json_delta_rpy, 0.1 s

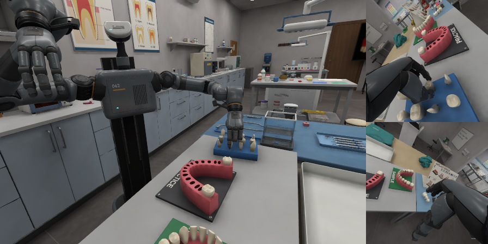R 548 -261 365, 0 0 -100, 100 0 0, 96, tips 17 -13 122, 29 106 123, 6 107 125, -18 107 121. L 555 304 64, 1 -2 -100, -79 62 -2, 10, tips 17 -28 123, 25 -65 125, 6 -44 75, -13 -40 67. Base. Camera 1055 -202 410, -83 45 -33, 49 87 -5

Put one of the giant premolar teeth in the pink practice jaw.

{"left": {"grip": 0.10, "thumb": {"thumb_x": 0.0, "thumb_y": 3.7, "thumb_z": 0.1}, "index": {"index_x": 0.0, "index_y": -4.5, "index_z": 0.1}}}
